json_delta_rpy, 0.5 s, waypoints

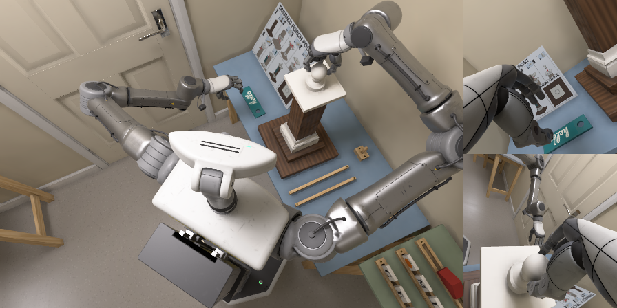R 563 -25 1209, 1 -1 -100, -24 97 -1, 28, tips 13 19 134, 17 79 135, 7 47 76, -11 44 68. L 542 300 860, 31 -21 -93, -76 53 -37, 54, tips 13 -16 134, 25 -86 135, 6 -86 135, -11 -86 131. Base. Camera -39 -141 1997, 27 25 -93, 51 -86 -8

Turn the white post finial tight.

{"right": {"position": {"x": 0.4, "y": 0.5, "z": 0.4}, "rotation": {"roll": 0.2, "pitch": -0.1, "yaw": -64.6}, "grip": 0.13, "thumb": {"thumb_x": 0.8, "thumb_y": 14.6, "thumb_z": -1.9}, "index": {"index_x": 0.8, "index_y": -11.8, "index_z": -2.0}, "middle": {"middle_x": 0.0, "middle_y": 0.1, "middle_z": -6.1}, "ring": {"ring_x": 0.0, "ring_y": 1.2, "ring_z": -6.0}}, "left": {"position": {"x": -0.1, "y": 0.3, "z": 0.0}, "thumb": {"thumb_x": 0.1, "thumb_y": -0.3, "thumb_z": 0.0}, "index": {"index_x": 0.0, "index_y": 0.2, "index_z": 0.0}, "middle": {"middle_x": 0.0, "middle_y": 0.7, "middle_z": 0.0}, "ring": {"ring_x": 0.0, "ring_y": 0.3, "ring_z": 0.0}}}
